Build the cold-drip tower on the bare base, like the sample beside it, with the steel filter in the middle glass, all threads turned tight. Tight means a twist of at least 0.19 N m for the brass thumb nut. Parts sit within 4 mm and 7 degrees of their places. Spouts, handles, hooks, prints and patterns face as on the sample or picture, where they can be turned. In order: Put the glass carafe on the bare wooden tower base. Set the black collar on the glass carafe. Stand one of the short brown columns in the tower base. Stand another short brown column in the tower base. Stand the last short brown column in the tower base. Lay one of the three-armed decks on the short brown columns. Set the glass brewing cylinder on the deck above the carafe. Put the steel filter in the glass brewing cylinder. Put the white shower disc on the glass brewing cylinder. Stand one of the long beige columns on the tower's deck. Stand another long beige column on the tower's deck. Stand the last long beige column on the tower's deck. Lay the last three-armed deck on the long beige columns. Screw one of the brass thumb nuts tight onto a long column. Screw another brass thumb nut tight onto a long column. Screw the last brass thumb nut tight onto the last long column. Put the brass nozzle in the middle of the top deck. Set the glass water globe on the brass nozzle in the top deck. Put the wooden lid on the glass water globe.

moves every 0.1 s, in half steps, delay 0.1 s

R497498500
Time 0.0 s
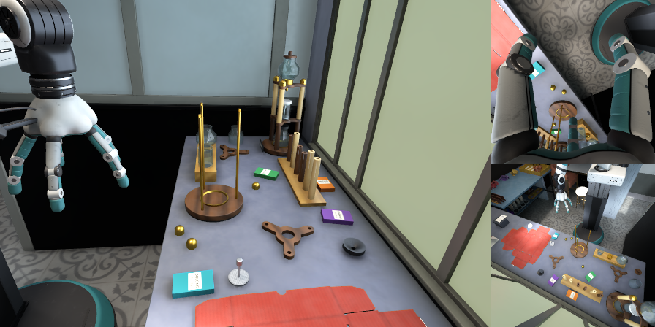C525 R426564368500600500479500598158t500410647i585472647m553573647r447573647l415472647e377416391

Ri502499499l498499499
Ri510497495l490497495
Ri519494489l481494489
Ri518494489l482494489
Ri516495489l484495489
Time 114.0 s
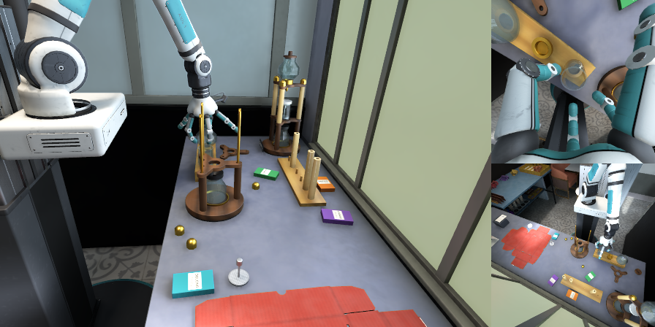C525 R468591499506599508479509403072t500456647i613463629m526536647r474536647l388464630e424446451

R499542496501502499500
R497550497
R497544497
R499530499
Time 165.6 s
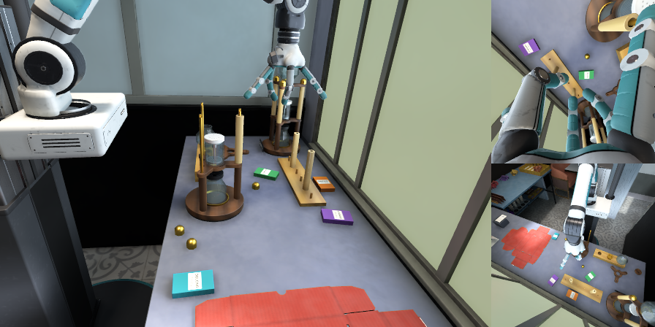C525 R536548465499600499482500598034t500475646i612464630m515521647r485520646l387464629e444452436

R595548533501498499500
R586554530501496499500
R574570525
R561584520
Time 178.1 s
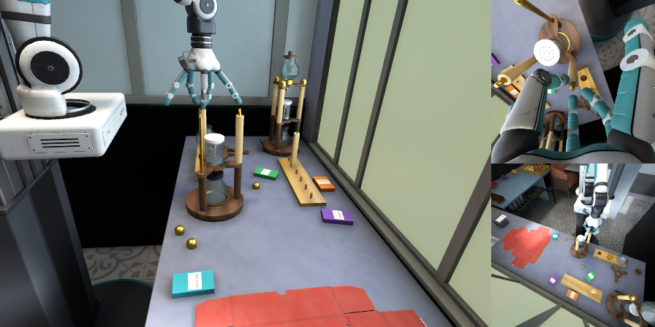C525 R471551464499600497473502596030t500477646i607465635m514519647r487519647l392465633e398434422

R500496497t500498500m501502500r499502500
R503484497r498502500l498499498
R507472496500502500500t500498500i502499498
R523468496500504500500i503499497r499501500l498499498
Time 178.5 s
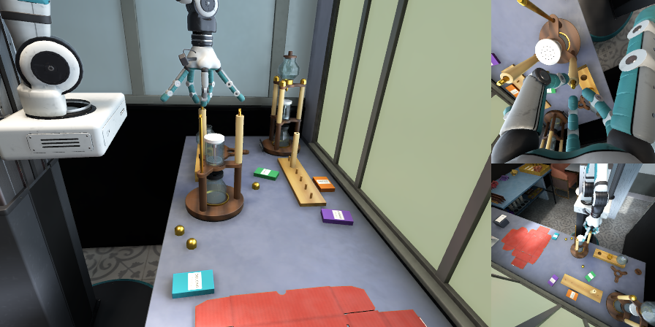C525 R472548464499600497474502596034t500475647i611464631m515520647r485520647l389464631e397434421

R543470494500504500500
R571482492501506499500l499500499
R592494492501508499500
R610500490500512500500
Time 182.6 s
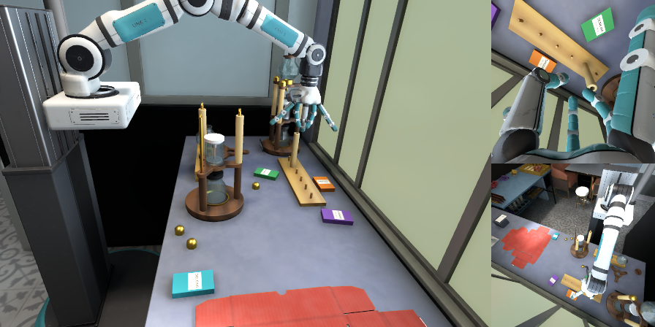C525 R557580511500600500521500598034t500475646i612464630m515520647r485521647l388464630e463481491

B502522501
Rl498499498 B501509501
hold
hold
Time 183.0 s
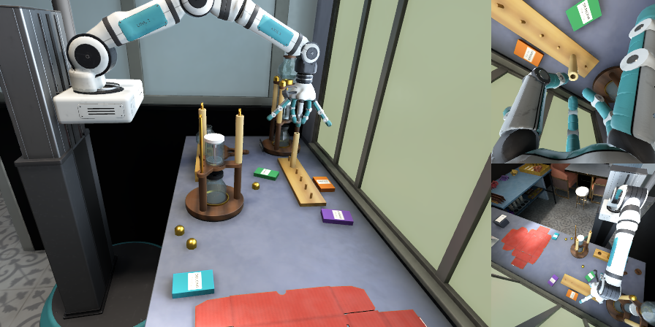C525 R556580519500600500521500598034t500475646i612464630m515520647r485521647l388464630e463481497

Rl500500499
hold
hold
hold
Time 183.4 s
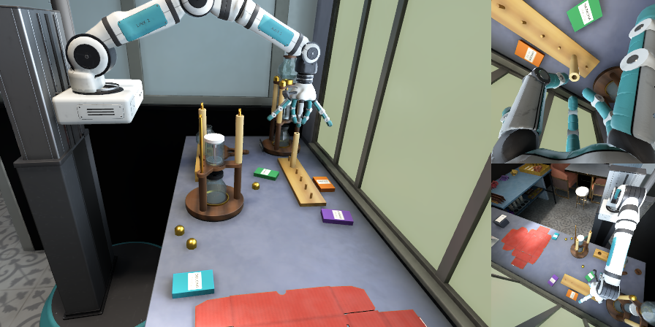C525 R556580518500600500521500598034t500475646i612464630m515520647r485521647l388464630e463481497

Rl500500501
hold
Rl500500501
hold
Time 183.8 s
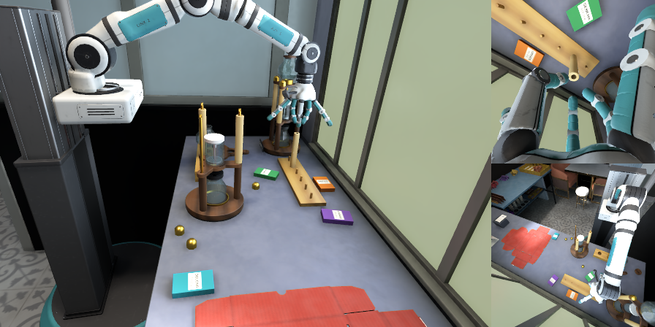C525 R556580518500600500521500598034t500475646i612464630m515520647r485521647l387463629e463481497

R497502497
R497512497l499500499
R496524498
R497536500
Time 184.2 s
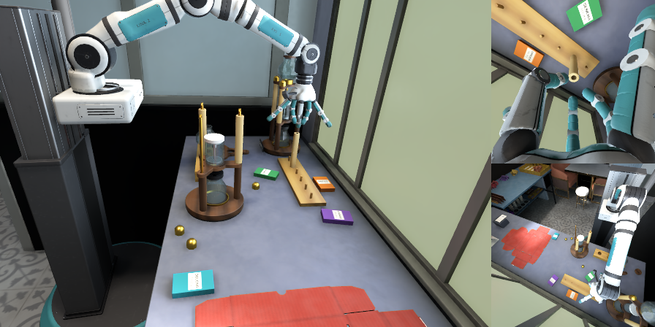C525 R556581518500600500521500598034t500475646i612464630m515520647r485521647l388464630e463482497

R496542498
R497542497l498499498
R497534497
R497526497
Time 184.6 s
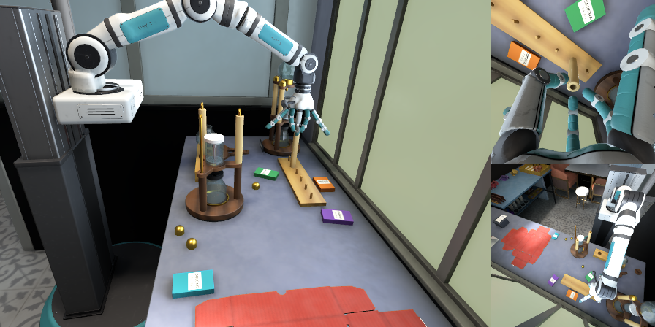C525 R556591518500600500521500598034t500475646i612464630m515520647r485521647l388464630e465486498

R499514499l500500499
hold
hold
Rl497499497
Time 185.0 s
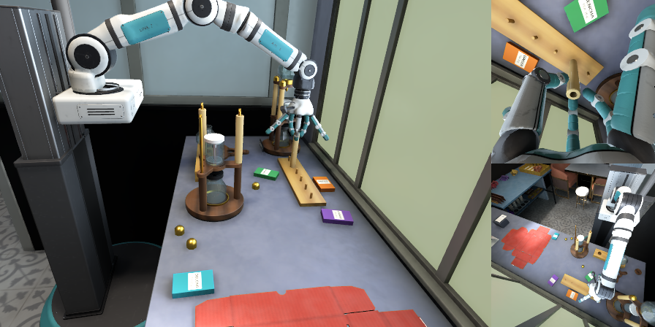C525 R556594518500600500521500598034t500475646i612464630m515520647r485521647l389464631e466487498

Rl496499496
Rt500503500i501500499m498497500r502497500l496499496
R499500499t500505500m497496500r503496500l497499497
R499502499r503496500
Rt500505500m497496500r503496500
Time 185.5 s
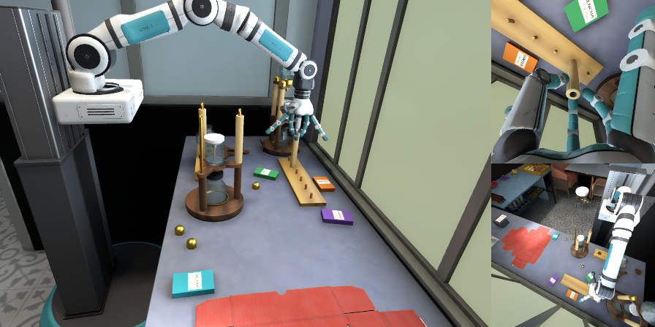C525 R556594518500600500521500598028t500478647i611464631m513518647r487518647l390464632e466488498

Rt500505500m497496500r503496500
Rt500505500m497496500r503496500
Rt500505500m497496500r503495500
Rt500501499m499499499r501499499
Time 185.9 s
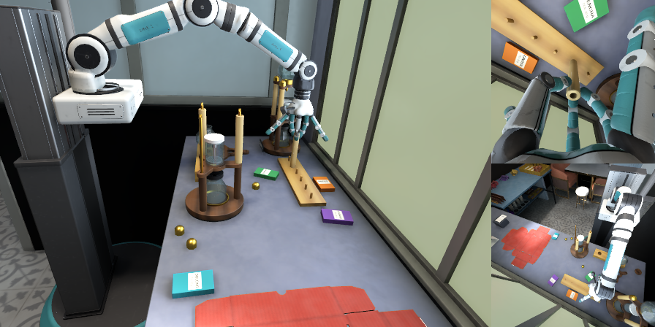C525 R556594519500600500521500598019t500483647i611464631m511515648r489514648l390464632e466488498

R497498497t500504497m498496497r503497497l498499498
Rt500507496i499500501m496494496r504495496l501500501
Rt500510495i495501504m495493496r505493496l504501504
Ri493502506l507502506
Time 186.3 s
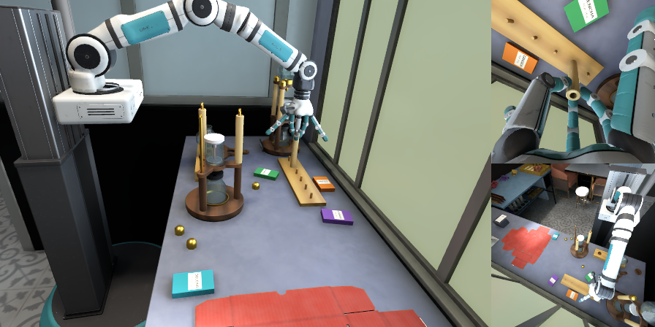C525 R556594518500600500521500598017t500483646i609464633m510514647r490514646l391464633e466487498

Ri493502506l507502506
Rt500508496i494502505m495493496l506502505
Rl504502503
hold
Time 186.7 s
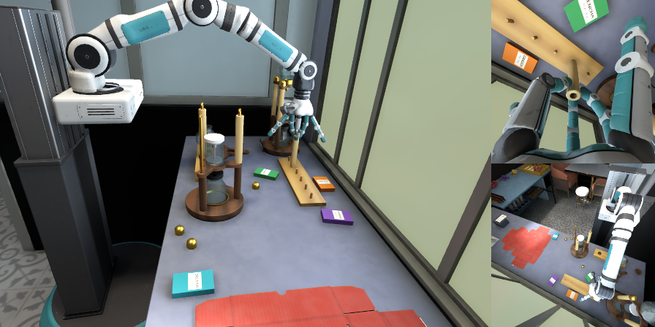C525 R556594518500600500521500598017t500484646i602467639m510514647r490513647l398467639e466487498

R499490499
R499474499
R493462495i499501501l499499499
R485456492
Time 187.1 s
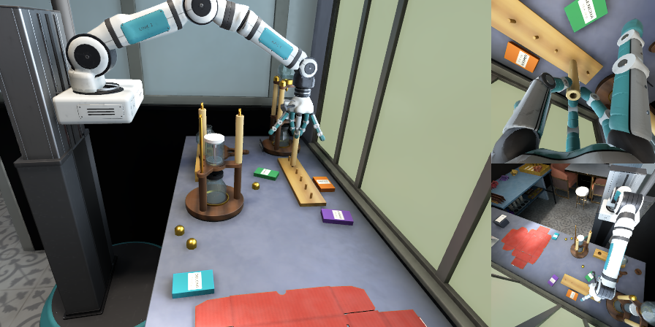C525 R556590518500600500521500598017t500484646i600467640m510514647r490513647l402469642e465485498

R472458487500502500500
R457460482500504500500
R440460476500506500500
R427452469500508500500
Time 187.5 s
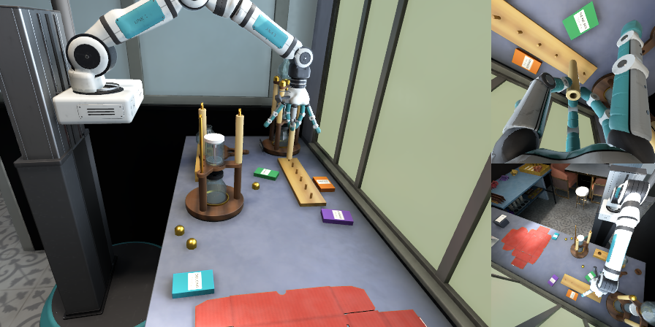C525 R547582515500600500524500597017t500484646i600468640m510514647r490513647l404469642e458472496

R414446464500508500500
R406440461501510501500
R400438458500512503500
R399436457500514503500
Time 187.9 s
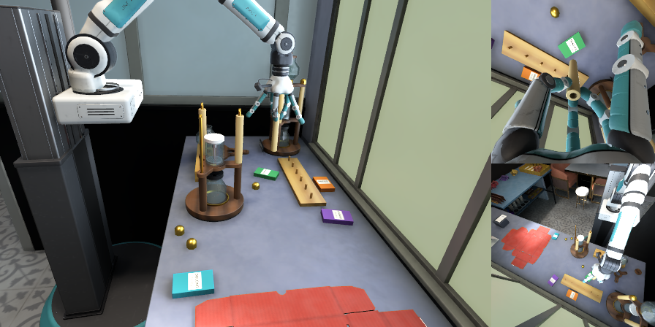C525 R528570507501600500531500595017t500484646i600468640m510514647r490513647l404469642e442454491

R402434451499516501500
R405432446499516501500
R410430439500516503500
R416430431501518501500
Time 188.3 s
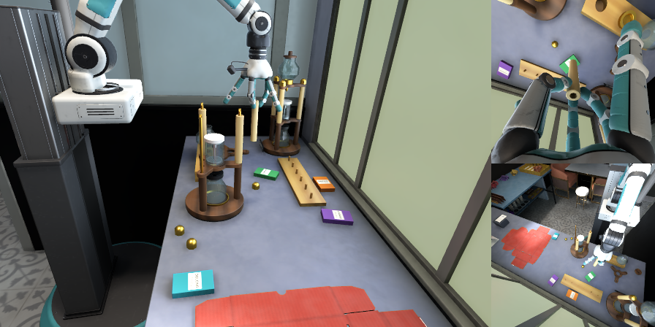C525 R508556496501600500542500591017t500484646i600468640m510514647r490513647l404468642e420441485

R422430422501518501500
R428430417499518501500
R437432412499516501500
R444432408500516503500
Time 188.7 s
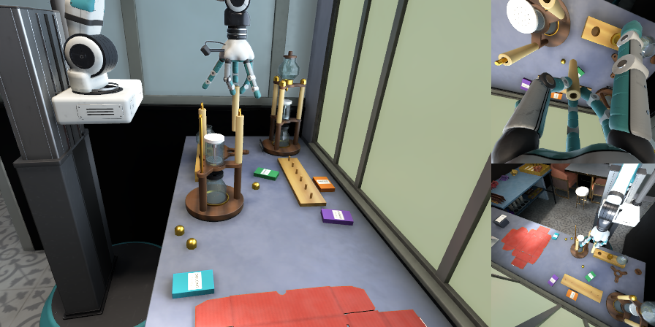C525 R492542480501600500553499585017t500484646i600468640m510514647r490513647l404468642e400435480

R451432401500516503500
R457432396499516501500
R463434393499516501500
R466434393499514501500
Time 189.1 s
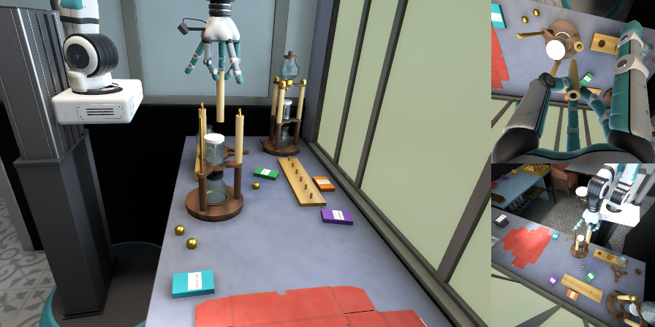C525 R483528459501600501563499578017t500484646i600468640m510514647r490513647l404468642e388434480

R469436396499512501500
R470440401499510501500
R473450416499508501500
R479460435499506501500
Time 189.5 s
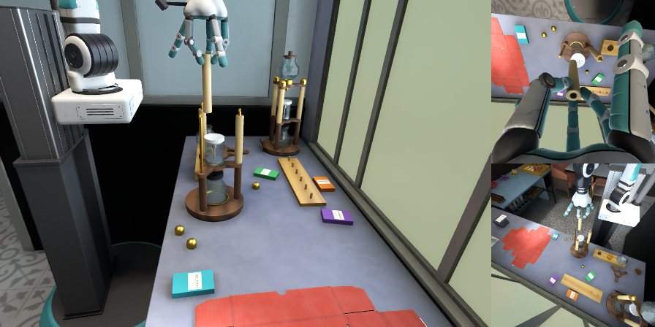C525 R476516439501600501569499573017t500484646i600468640m510514647r490513647l404468642e385434481

R487478455
R493498474
R498508489
hold
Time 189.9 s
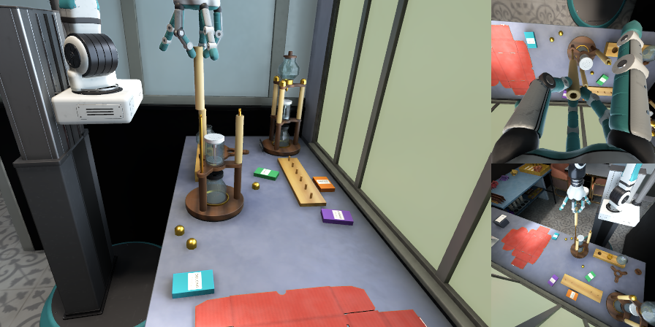C525 R474514432500600500569500572017t500484646i600468640m510514647r490513647l404468642e386434480

hold
R500500500
hold
hold
hold
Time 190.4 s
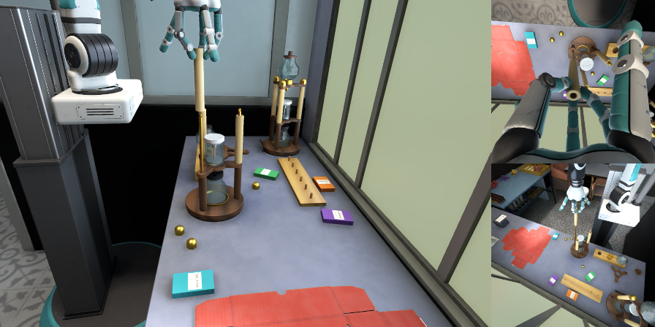C525 R474514432500600500569500572017t500484646i600468640m510514647r490513647l404468642e386434480

R499500501
hold
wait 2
R500500497
R500502497
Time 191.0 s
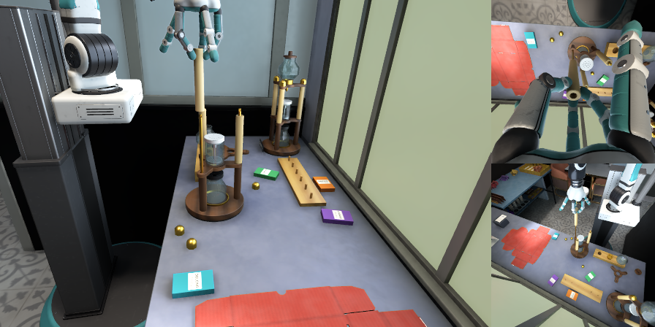C525 R474515433500600500569500572017t500484646i600468640m510514647r490513647l404468642e386434480

R500504497
R501506499
R503506497
R500506497
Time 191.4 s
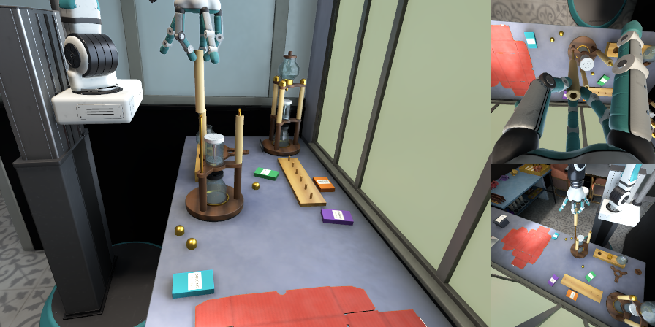C525 R474516432500600500570500572017t500484646i600468640m510514647r490513647l403468642e387434480

R499508499
R497508500
R500508500
R500506500
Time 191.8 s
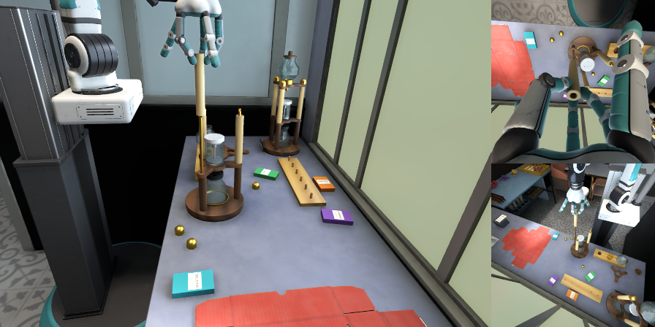C525 R474518432500600500569500572017t500484646i600468640m510514647r490513647l403468642e387434480

R499506499
R499502499
hold
hold
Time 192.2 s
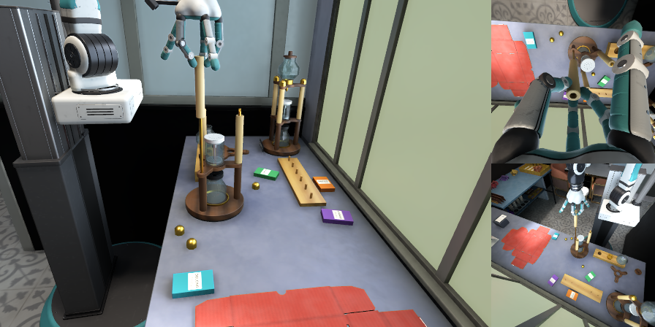C525 R475519432500600500570500572017t500484646i600468640m510514647r490513647l403468642e387434480

R500512500
R500526500
R497544500
R499558499
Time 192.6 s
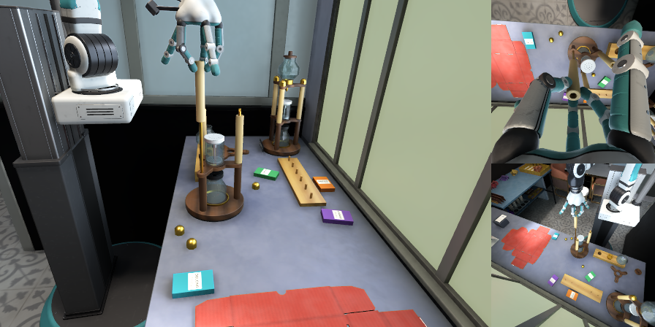C525 R475523432500600500569500572017t500484646i600468640m510514647r490513647l403468642e388434479

R499578499
R500592500
R500596500
R499592499
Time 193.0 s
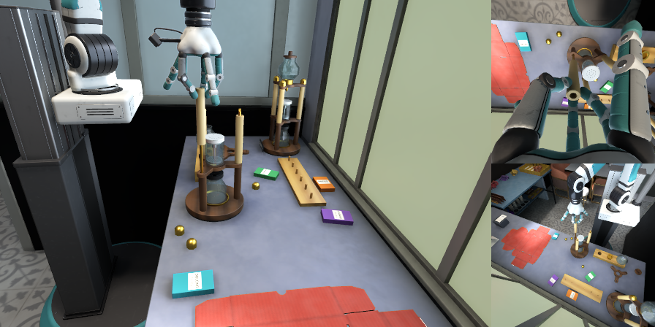C525 R475543432500600500569500572017t500484646i600468640m510514647r490513647l403468642e395435476

R497580500
R497566500
R500546500
R500528500
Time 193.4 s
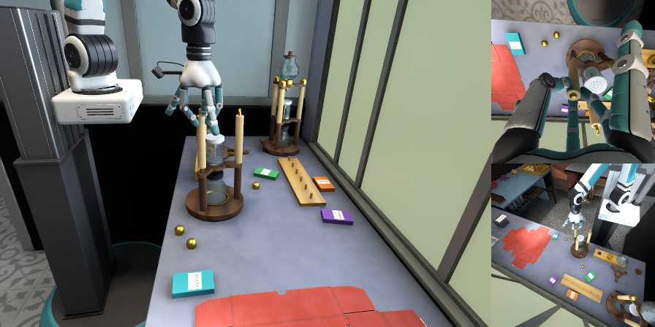C525 R475557432500600500569500572017t500484646i600468640m510514647r490513647l403468642e402436472

R497514500
hold
hold
hold
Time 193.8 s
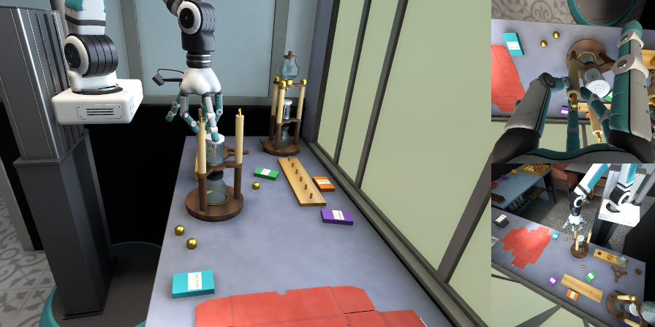C525 R474559432500600500570500572017t500484646i600468640m510514647r490513647l403468642e403436471

R500498500t500506497m497495497r504496497
R500496500t500502499m499498499r501499499l499500500
Rt500499500m500501500r499500500
R499496499m500501500r499500500
R499496499t500499500m500501500r499501500
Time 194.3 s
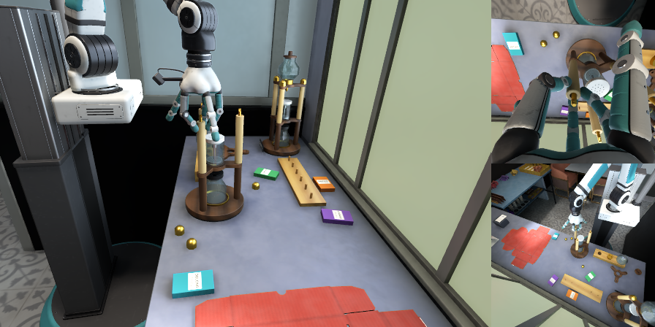C525 R474559432500600500569500572020t500482647i600468640m511515647r489514647l403468642e402436471

R499494499m501501500l501500501
R500484500t500497500i501500499m502502500r498503500l500500501
R499472501t500495500i505498496m503504500r497504500l495498496
R499464501i509497493l492497494
